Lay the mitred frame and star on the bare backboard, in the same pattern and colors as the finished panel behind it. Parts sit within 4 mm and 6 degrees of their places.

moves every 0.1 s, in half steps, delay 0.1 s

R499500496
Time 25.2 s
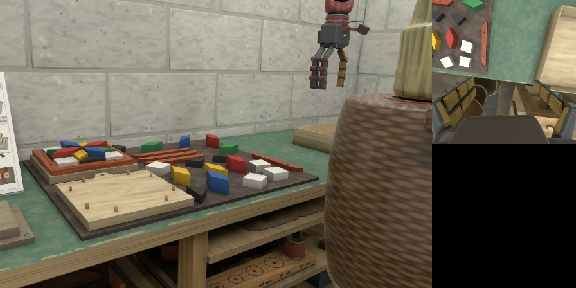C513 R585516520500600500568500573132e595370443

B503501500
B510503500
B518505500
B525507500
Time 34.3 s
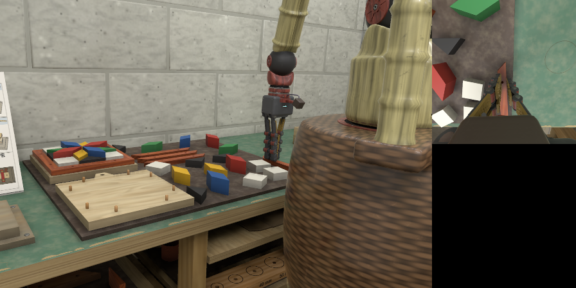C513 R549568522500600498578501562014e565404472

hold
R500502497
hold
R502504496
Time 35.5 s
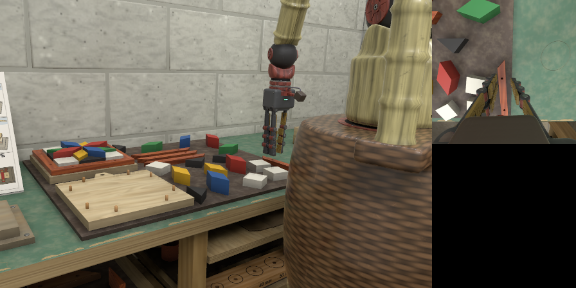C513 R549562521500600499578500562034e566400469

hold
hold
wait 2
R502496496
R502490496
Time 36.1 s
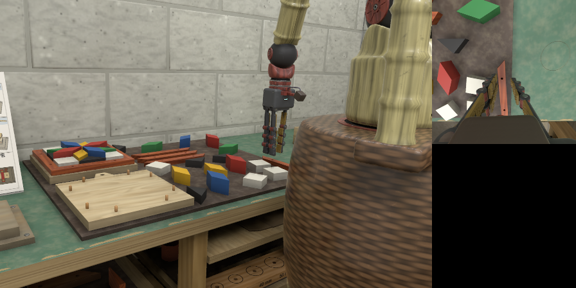C513 R549562521500600499578500562034e566400469

R502486496
R504488492
R512494482
R519498472
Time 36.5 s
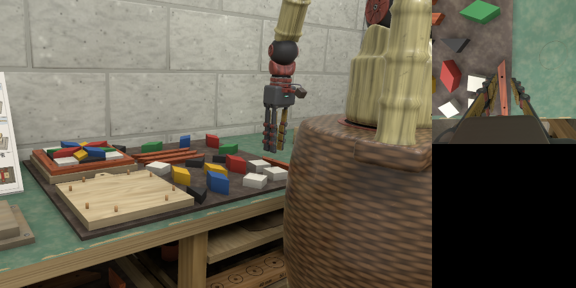C513 R550560521500600499578500562034e566398467

R525500463500498500500
R527500459
R526502460500498500500
R521502468500498500500
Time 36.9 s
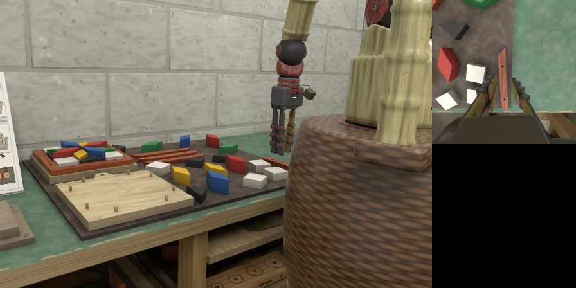C513 R555560513500600499578500563034e568396464

R514506478
R508512487
R504512495
R502508496
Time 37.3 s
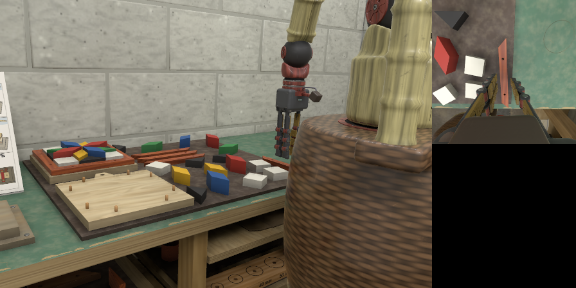C513 R557562510500600499577500564034e570396463

R502504496
hold
hold
hold
hold
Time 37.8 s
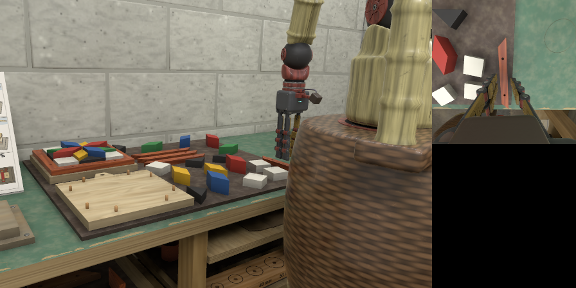C513 R557562510500600499577500564034e570397464

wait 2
R500508497
R500516497
R500524497
R499526498
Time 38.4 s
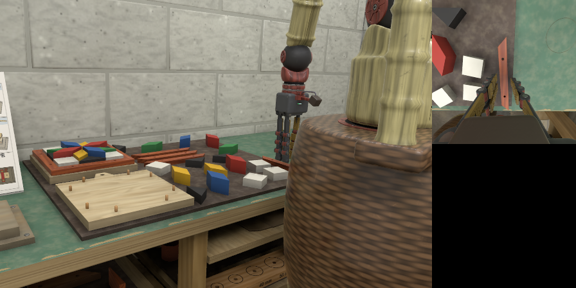C513 R557565510500600499577500564034e569398465

R500526497
R500522497
R502514496
R502508496
